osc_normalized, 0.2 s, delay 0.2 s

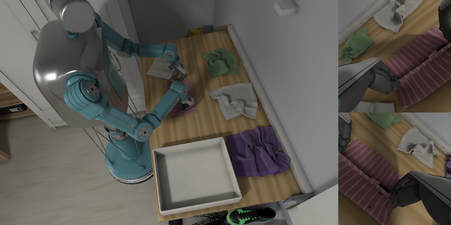R 421 -65 815, -45 12 -88, 89 -4 -46, 0, tips 14 45 122, 21 54 125, 4 54 124. L 430 139 815, -46 -8 -89, -89 4 46, 0, tips 17 -46 122, 17 -58 125, 5 -51 123. Base. Camera 328 -798 1915, 1 55 -84, 98 -18 -11

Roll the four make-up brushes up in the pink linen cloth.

[0.030, 0.003, -0.015, -0.006, -0.056, 0.001, 1.00, 0.000, 0.000, 0.000, 0.000, 0.000, 0.000, 0.000, 0.000, 0.000, 0.036, 0.004, -0.016, 0.007, -0.076, 0.000, 1.00, 0.000, 0.000, 0.000, 0.000, 0.000, 0.000, 0.000, 0.000, 0.000, 0.000, 0.000, 0.000]
